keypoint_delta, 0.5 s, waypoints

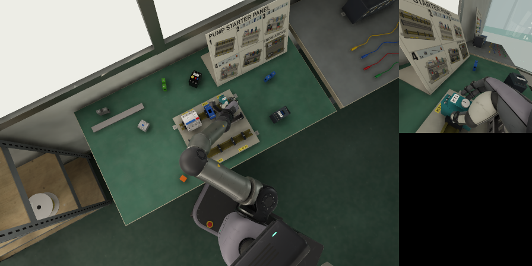R 128 1122 340, -28 82 50, 89 4 45, 36, tips 12 14 105, 18 63 106, 0 63 106, -8 36 49. Base. Camera 1204, 0 99 16, 100 0 0

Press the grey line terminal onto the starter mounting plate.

R572451492484497510557498515t501483500i502518500m505518499r500498507 B500500500
